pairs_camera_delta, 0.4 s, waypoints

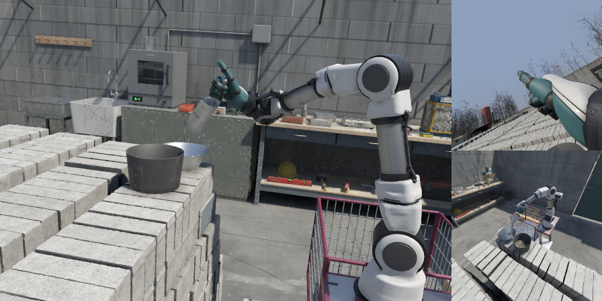R -37 -162 987, -49 28 -82, -66 -74 14, 0, tips 70 93 80, 22 41 62, 6 39 53, -12 41 47. Camera 1481, 7 -96 -26

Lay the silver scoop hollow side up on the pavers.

position x=-4 y=+2 z=-7 rotation rx=+0.9 ry=-0.6 rz=+0.5 thumb thumb_x=-6 thumb_y=+3 thumb_z=+0 index index_x=+0 index_y=+2 index_z=-3 middle middle_x=+0 middle_y=+3 middle_z=+0 ring ring_x=+0 ring_y=+2 ring_z=+0
